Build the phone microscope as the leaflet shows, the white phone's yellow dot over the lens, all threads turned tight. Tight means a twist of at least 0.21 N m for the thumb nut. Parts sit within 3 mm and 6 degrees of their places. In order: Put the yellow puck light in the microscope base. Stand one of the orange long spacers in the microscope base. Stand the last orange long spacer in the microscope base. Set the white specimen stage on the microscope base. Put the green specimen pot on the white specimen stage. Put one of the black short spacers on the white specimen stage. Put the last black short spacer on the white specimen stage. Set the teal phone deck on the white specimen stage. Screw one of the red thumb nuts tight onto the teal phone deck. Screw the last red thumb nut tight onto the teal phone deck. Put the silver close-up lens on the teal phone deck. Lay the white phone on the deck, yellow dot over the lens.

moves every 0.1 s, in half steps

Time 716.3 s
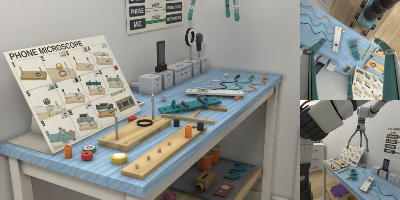C516 R557524584500600500448500414175t500404700i583548700m417548700e629434632

R501498496
B500503500
B499511500
B498523500
B498536500
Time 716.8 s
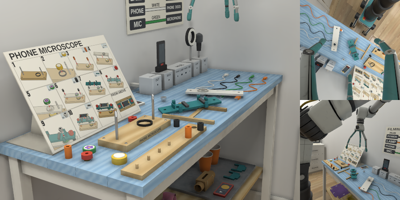C516 R555524580500600499448499415175t500404700i583548700m417548700e627434627

B497547500
B496555500
B496561500
B496565500
B495567500
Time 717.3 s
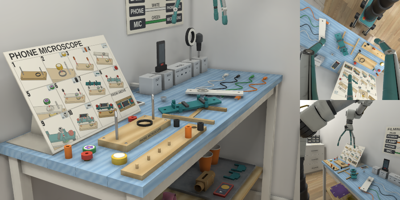C516 R539524550500600500448500414175t500404700i583548700m417548700e612433601

R503498504 B495567500
B496565501
B496561501
B496555500
B497547500
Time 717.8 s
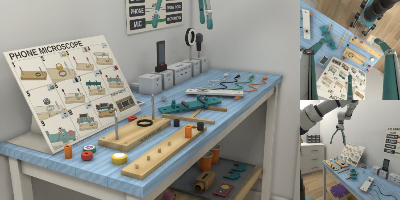C516 R525524522500600500448500414175t500404700i583548700m417548700e599434573

B498538500
B498526500
B498514500
hold
hold
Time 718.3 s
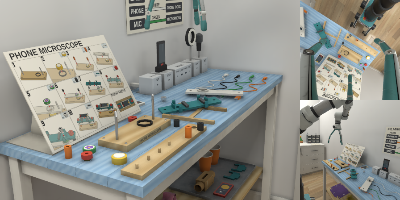C516 R521524513500600500448500414175t500404700i583548700m417548700e595434562

hold
hold
hold
hold
hold
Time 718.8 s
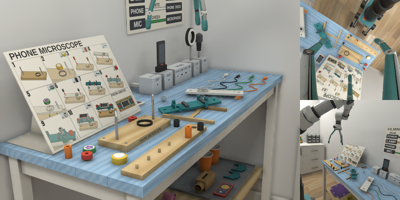C516 R521524514500600500448500414175t500404700i583548700m417548700e594434562

hold
hold
hold
R492508487500494500500t500505500i495497500m505497500
R482520476500486500500t500511500i491495500m509495500
R468536462500474500500t500512500i490494500m510494500
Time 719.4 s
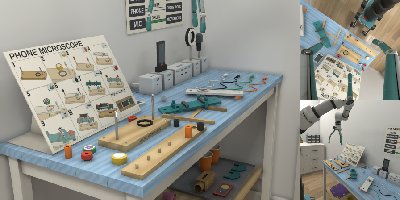C516 R519525512500600500452500412162t500412700i576544700m424544700e592434561

R456550452500464500500t500511500i491495500m509495500
R449562441500458500500t500511500i490495500m510495500
R442568434500452500500t500511500i491495500m509495500
R439572428500450502500t500511500i491495500m509494500
R437574427500448502500t500511500i491494500m509494500
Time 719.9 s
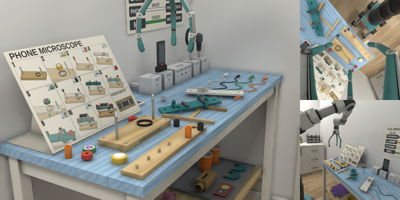C516 R509538501501600500479500402128t500430700i561536700m439535700e575439557

R437576427500448502500t500511500i491494500m510494500
R437576427500448502500t500511500i490494500m510495500
R437576428500448502500t500511500i490495500m510495500
R437576428500448502500t500511500i490495500m510494500e414552450
R437574428500448502500t500512500i490494500m510494500
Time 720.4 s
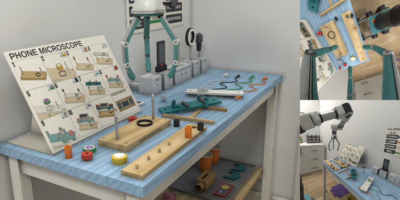C516 R496553488501600500514500401092t500449700i546527700m455526700e557448548

R437574427498448502500t500512500i490494500m510494500
R437574427498448502500t500512500i490494500m510494500
R437574428498448502500t500511500i490494500m510494500
R442570434500448502500t500505500i495497500m505497500
R449566441500448502500t500503500i495497500m505497500
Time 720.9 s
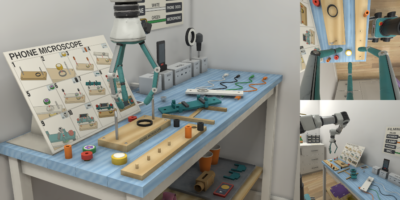C516 R485566476501600500544500410061t500465700i533519700m468519700e542460536

R456568450500456502500t500504499i495497499m505497499
R463576455500466502500t500509498i490494498m510494498
R471582466t500499500i499500500m501500500
R480584475500488502500t500497501m497502501
R489572483t500495501m495503501
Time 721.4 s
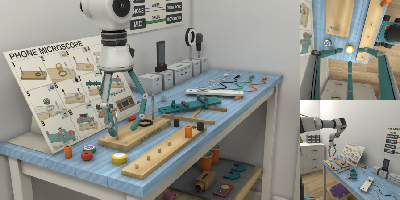C516 R478582468500600500563500422054t500466700i528517699m471517700e534472528

R495556491i502501500
R499536494
R499520496
hold
R500502498
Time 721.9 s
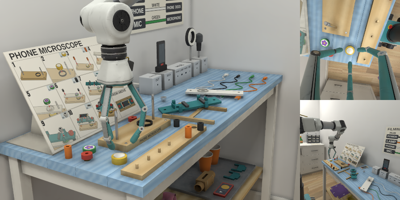C516 R477589467500600500563500423056t500466700i530517699m470517700e532477526

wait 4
R501496496
hold
hold
R501514496
R500530498
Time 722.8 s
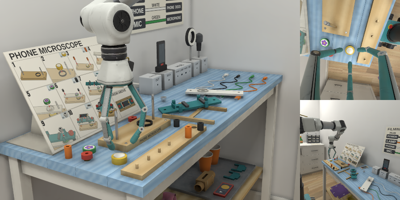C516 R477589467500600500563500423056t500466700i530517699m470517700e532477526

R500544500500502498500
R500548500
R502542498
R502532498
R502520498
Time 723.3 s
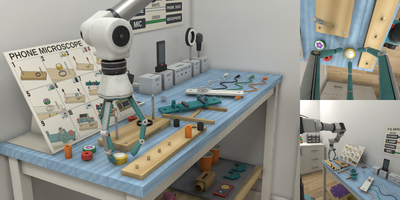C516 R477598467501600500563499422056t500466700i530517699m470517700e531483525

R502510498
hold
Rt500503500i498498500m503498500
Rt500505500i496497500m504497500
Rt500505500m505497500
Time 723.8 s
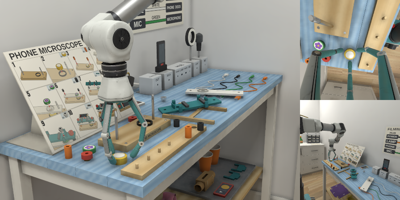C516 R477599467500600500563499422049t500469700i527515699m473515700e531484525

Rt500505500i496498500m505497500
Rt500505500i496498500m505498500
Rt500505500i496498500m505498500
Rt500505500i496498500m505498500
Rt500505500i496498500m504497500
Rt500501500i499499500m501498500
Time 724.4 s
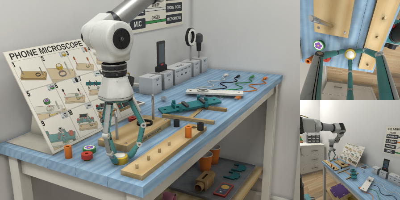C516 R477599467500600500563499422037t500476700i522513700m479513700e531484525

Rt500505498i494496498m507495497
Rt500509497i488493496m512492496
Rt500512496i486492495m515491495
hold
Rm514492495
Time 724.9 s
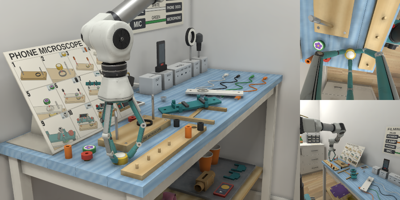C516 R477599467500600500563499422034t500477699i521512699m480512699e531484525

hold
hold
R500478498t500506499i490494497m510494497
R502458500
R514436514e513450522
R531428534t500507498i490495497e527438543
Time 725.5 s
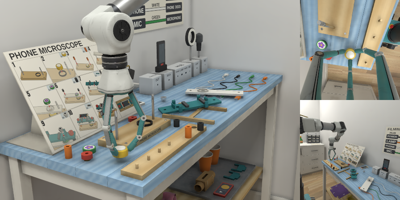C516 R478593468500600500563500422035t500477699i521512699m480512699e532481526

R555442561e542444569
R573464586e558456589
R578486606
R572496621
R554500630
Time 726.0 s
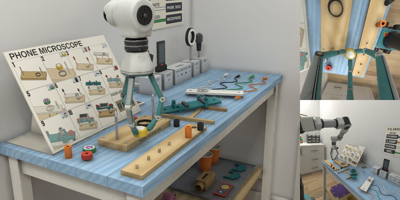C516 R491587487500600500563500422035t500477699i521512699m480512699e543471542

R534502636
R514502637
R502502635
R494500622
R493500606
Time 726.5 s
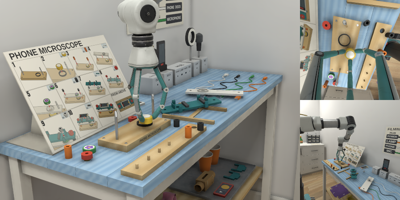C516 R493588513500600499563499422035t500477699i521512699m480512699e556473557

R494500580
R496500557
R497502533
R498504514
R500506502
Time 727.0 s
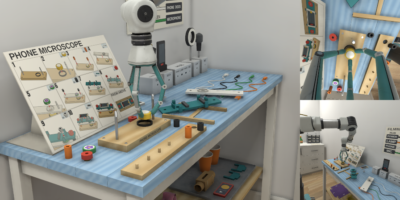C516 R492589522501600499563499422035t500477699i521512699m480512699e561474561

hold
R502502498
hold
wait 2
R500506498
R498512500
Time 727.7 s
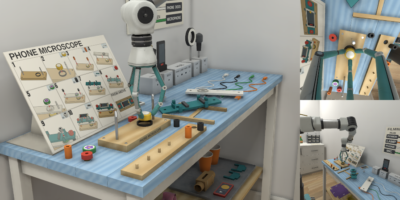C516 R492589522501600500563499422035t500477699i521512699m480512699e561475561

R498516500498500500500
R500514498
R500510498
R502508498
R500508498
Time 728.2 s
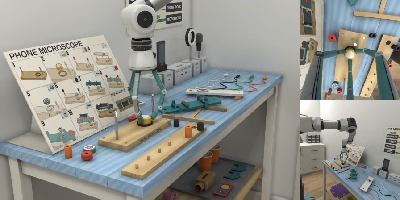C516 R492592522500600499563499422035t500477699i521512699m480512699e560477561

R502508498
hold
R501502496
hold
hold
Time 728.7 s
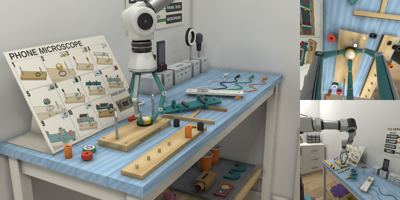C516 R492594522500600499563499422035t500477699i521512699m480512699e560478561

hold
R500500498t500505499i493496498m508497498
Rt500502499i498499499m503499499e498498498
Rt500499500i501500500m499500500
Rt500499500i501501500m499500500
Rt500498500i501501500m498501500
Rt500497500i502501500m498501500
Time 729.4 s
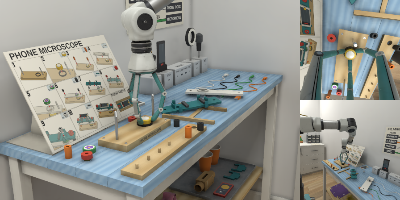C516 R492594522500600499563499422038t500475699i523513699m479513699e560477560

Rt500496500i503502500m497502500
Ri502501500m496502500
hold
Rt500499500
hold
hold
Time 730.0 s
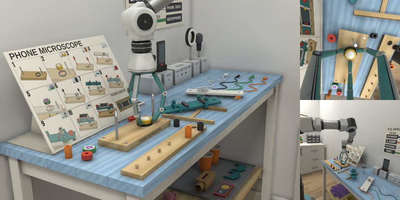C516 R492594522500600499563499422047t500471699i526515699m474515700e560477560

R502478498
R501456496
R497426492
R490404485t500502500i498499500m502498500
R469398468t500504500i496498500m504497500
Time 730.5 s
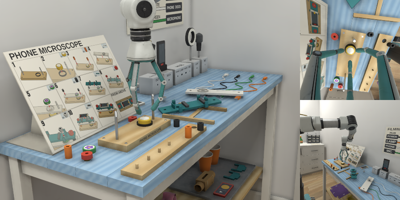C516 R491583522500600499563499422045t500472699i525514699m475514699e561472561

R448406447m504497500
R424432424t500504500i496498500m504498500
R410458408502500500500t500501500i498499500m503499499
R400480398t500505499i493496498m508496498
R396492396t500499500i499500500m501500500e406518399
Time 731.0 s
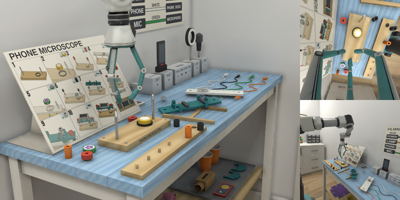C516 R476573507501600499563499422029t500478699i518510698m483510698e550469550

R395496394t500504499i495497499m504497499
R395496394t500499501i502501501m497501501
R395498394t500503500i497498500m503498500
R396500396t500499501i503502501m497502501
R400512400
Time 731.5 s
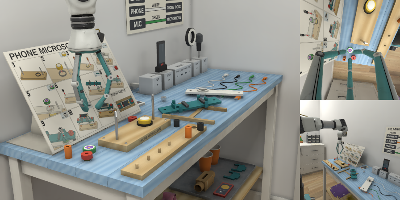C516 R455573488501600499563499422029t500478699i518510699m482510699e533475528

R407524405
R430546425
R452560448
R476560471
R490548487
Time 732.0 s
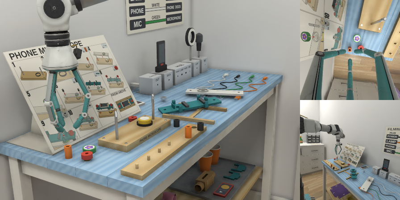C516 R443582476501600499563499422032t500478699i520512699m480511699e525488507

R497532494
R500518498
hold
R502504498
hold
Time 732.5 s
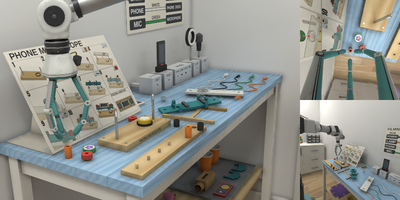C516 R443586476500600499563500422032t500478699i520512699m480511699e525491505

hold
hold
hold
R504514499
R506532499
R506546501
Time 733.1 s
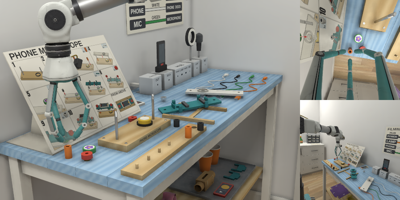C516 R443588476500600499563499422032t500478699i520512699m480511699e525492505

R504550499
R502542500
R504534497
R502520500
hold
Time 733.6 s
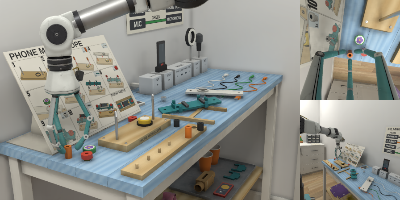C516 R443596476500600499563499422032t500478699i520512699m480511699e525497504

hold
R502500498t500503500i498499500m502499500
Rt500505500i496498500m504498500
hold
Rt500505500i496498500m504498500
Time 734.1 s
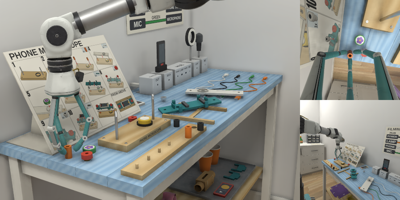C516 R443597476500600499563500422024t500482699i516510699m484509699e525498503

Rt500505500i496498500m503498500
Rt500505500i496497500m503498500
Rt500505500i497497500m503498500
Rt500501500i496497500m504498500
Rt500503499i497498499m503498499
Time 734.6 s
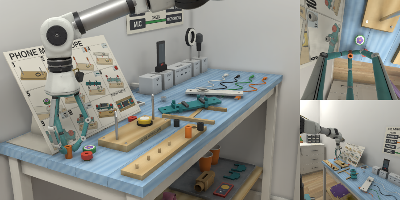C516 R443597476500600499563500422016t500487700i513507700m487508700e525498503

Rt500507497i491495496m508495496
Rt500511495i486493494m513492494
hold
Rt500509497m513493495
Ri487492495m514493495
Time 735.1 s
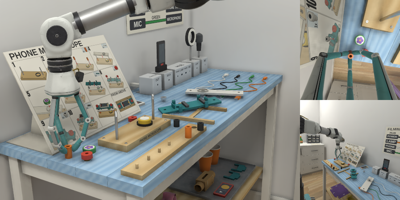C516 R443597476500600499563500422013t500489698i511507699m487507699e525498503

hold
hold
R515484506
R528468514
R549446527500500498500
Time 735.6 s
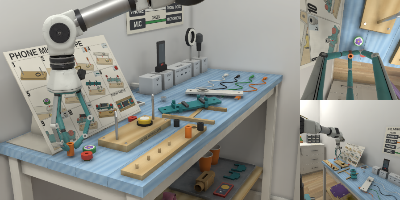C516 R445594477500600500563500422013t500489698i512507699m488507699e525496506

R566428537
R582412547497498496500
R592402551495498497500
R597400554495500495500
R595400553495500495500i486494495e559416598
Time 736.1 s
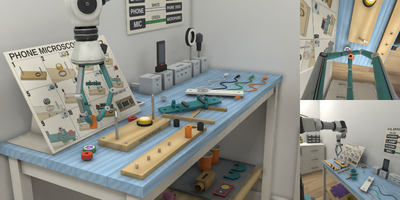C516 R461578487501600498563498422013t500489698i512507699m488507699e533479528

R586408546e559426582
R575422539497500494500
R555454528
R537484517
R519504507
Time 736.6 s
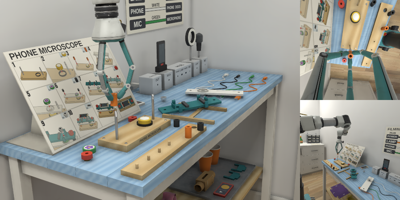C516 R473567493503600496563495422013t500489698i511507699m487507699e543467541

R508510501
R504508499500500498500
R502506498
hold
hold
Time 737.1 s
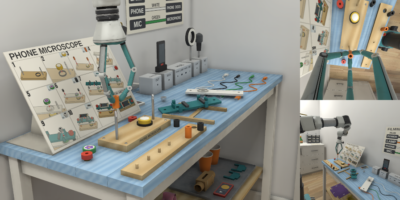C516 R474569494504600496563494422013t500489698i511507699m487507699e543468541

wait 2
R499506496502500502500t500508498i486493494m515494495
R499512496
R499516496503500504500
R501516496502500502500
R501518496
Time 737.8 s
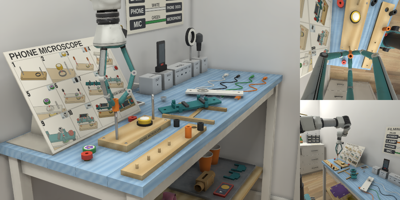C516 R473571493503600497563496422013t500489699i511507699m488508699e542469541

R501520496
R500532498
R500542498
R502554498
R502562498
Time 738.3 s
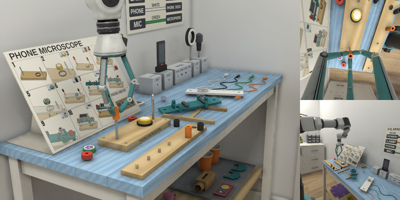C516 R473578493503600497563496422013t500489699i511507699m488508699e541473540

R502564498
R500562498
R501552496
R502540498
R502528498
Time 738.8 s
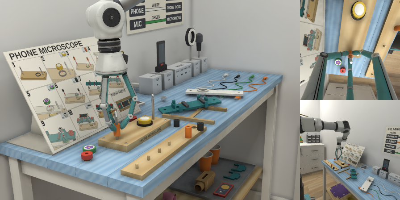C516 R473589493503600497563496422013t500489699i511507699m488508699e540480539

R502518498
hold
hold
hold
hold
Rt500504499i493497498m508497498
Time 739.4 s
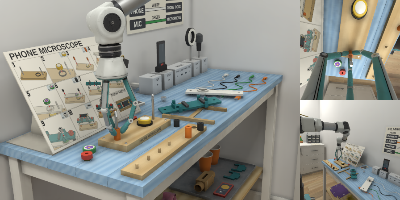C516 R473592493503600497563496422015t500488699i513508700m487508700e539481539

Rt500501500i500500501m500500501
Rt500499500i501500500m499500500
R500500498t500498500i501501500m499501500
Rt500498499i501501499m498501499
Rt500497500i502501500m498502500
Rt500497500i503502500m497502500
Rt500496500i502501500m499501500
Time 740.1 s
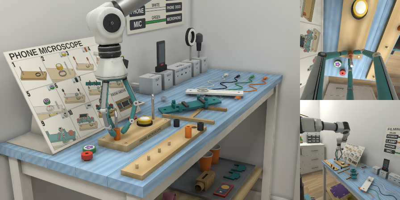C516 R473592493503600497563496422022t500485699i515509699m484510699e539482539

Rt500496500i502501500
Ri501500500
hold
hold
R506480497
R514464498t500496500i503502500m497501500e507470509
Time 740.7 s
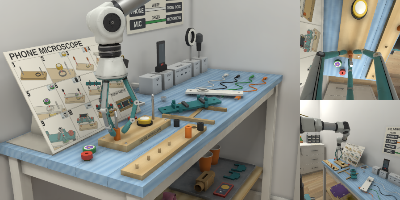C516 R474591493503600497563496422026t500481699i517510699m483510699e539481539

R538458500e522456525
R569462504502500502500e536450541
R600472507e548452553
R623478508502500502500
R635482510502500502500
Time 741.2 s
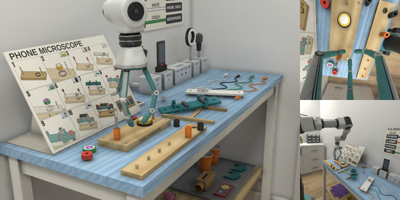C516 R489585495501600498563498422033t500477699i519512699m481511699e546472547

R639484510
R639484510502500502500
R635486508
R618488507
R602490505
